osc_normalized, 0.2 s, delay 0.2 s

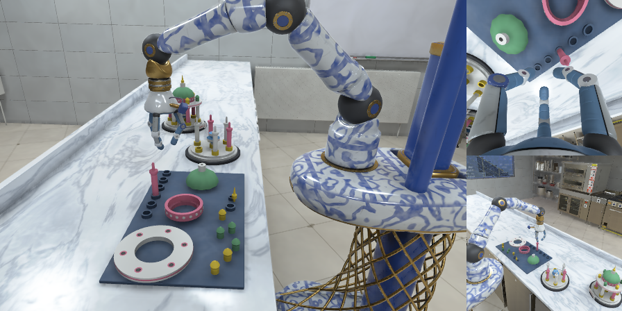R 598 13 168, -1 1 -100, 93 36 0, 34, tips 0 -25 147, 22 13 147, -22 12 147. Base. Camera 389 849 509, 1 -91 -41, -100 -2 2

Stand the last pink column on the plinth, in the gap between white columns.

[0.031, 0.056, -0.082, 0.000, 0.000, 0.000, 0.52, 0.000, 0.000, 0.000, 0.000, 0.000, 0.000, 0.000, 0.000, 0.000, 0.000, 0.000, 0.000]
